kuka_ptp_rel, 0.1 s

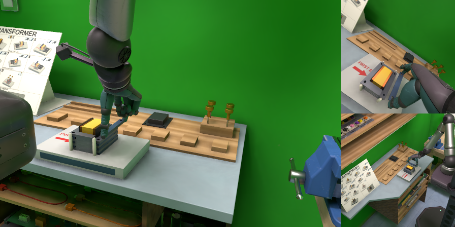R joints 48 44 34 131 -12 -18 -20, 442 -20 95, -1 15 -99, 99 13 0, 96, tips 13 2 126, 22 118 118, 3 108 125, -10 40 66, -21 39 60. Torso joints 829. Base. Camera -103 -341 361, 89 29 -34, 33 -94 6

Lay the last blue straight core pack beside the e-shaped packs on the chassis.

GRIP(81.4)
